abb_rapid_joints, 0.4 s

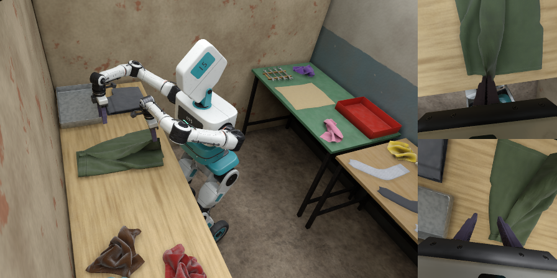R joints 122 70 -107 95 -78 102 -146, 432 -425 973, 0 0 -100, 18 98 0, 59. L joints 112 -15 -92 84 119 -87 78, 268 -146 937, -13 5 -99, -33 -94 0, 2. Torso joints 279. Base. Camera 1019 974 2134, -55 -52 -66, -75 66 11
T_ROB_R: MoveAbsJ [122.2,70.3,-107.4,94.6,-78.3,102.1,-145.9], vmax, fine, tool0;
T_ROB_R: g_MoveTo 58.9;
T_ROB_L: MoveAbsJ [111.5,-15.2,-91.6,83.8,119.3,-87.0,78.0], vmax, fine, tool0;
T_ROB_L: g_MoveTo 2.4;
Set_torso [279.2];
Set_base [0.0,0.0,0.0];

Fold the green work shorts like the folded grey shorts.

T_ROB_R: MoveAbsJ [122.4,71.1,-107.3,95.0,-78.6,102.5,-145.8], vmax, fine, tool0;
T_ROB_L: MoveAbsJ [111.4,-13.4,-91.9,85.3,119.2,-86.6,79.5], vmax, fine, tool0;
T_ROB_L: g_MoveTo 0.0;
Set_base [0.0,0.0,-1.9];
